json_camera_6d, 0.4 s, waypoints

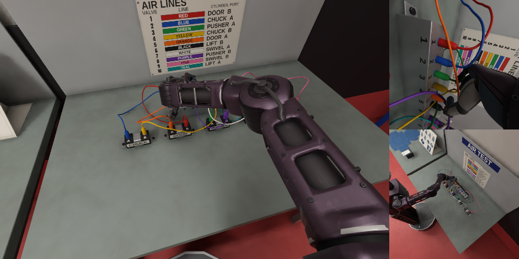R 13 -148 682, 75 2 67, -51 -64 58, 21, tips 13 16 91, 14 63 92, 5 37 62, -9 34 55, -18 33 50. Base. Head 0 50. Camera 534, 0 -64 -77
{"arm": {"position": [0.013, -0.148, 0.682], "rotation": [-0.435, 0.771, 0.465, -0.505, -0.637, 0.583], "gripper": 0.021, "thumb": [0.013, 0.016, 0.091], "index": [0.014, 0.063, 0.092], "middle": [0.005, 0.037, 0.062], "ring": [-0.009, 0.034, 0.055], "little": [-0.018, 0.033, 0.050]}, "base": [0.000, 0.000, 0.000], "head": [0.000, 0.872]}

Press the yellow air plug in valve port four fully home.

{"arm": {"position": [0.020, -0.141, 0.696], "rotation": [-0.434, 0.772, 0.464, -0.507, -0.635, 0.583], "gripper": 0.016, "thumb": [0.014, 0.018, 0.091], "index": [0.015, 0.058, 0.092], "middle": [0.005, 0.037, 0.063], "ring": [-0.009, 0.034, 0.055], "little": [-0.018, 0.033, 0.050]}, "base": [0.000, 0.000, 0.000], "head": [0.002, 0.873]}
